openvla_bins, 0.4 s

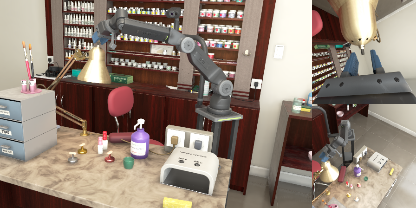R -279 -313 1313, -69 41 60, -65 2 -76, 34. Camera 572, 6 -96 -27

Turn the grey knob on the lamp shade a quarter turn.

156 112 104 128 127 128 238
